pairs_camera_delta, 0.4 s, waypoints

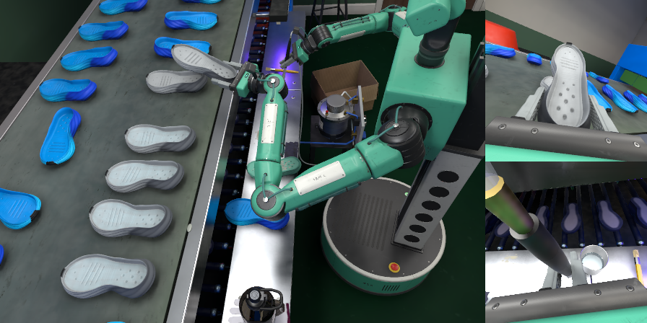R 182 -440 1618, -73 42 55, 0 -80 60, 15. L -75 -304 1223, -87 -32 36, 45 -83 34, 70. Base. Camera 1920, -11 -61 -78

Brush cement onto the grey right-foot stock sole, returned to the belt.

R: position x=+0 y=+0 z=-1 rotation rx=+0.1 ry=+0.0 rz=+0.0 grip=-14 | L: position x=+90 y=+20 z=+70 rotation rx=+1.7 ry=+7.7 rz=+28.2 grip=-4 | base forward=+0 left=+0 turn_left=+0.0
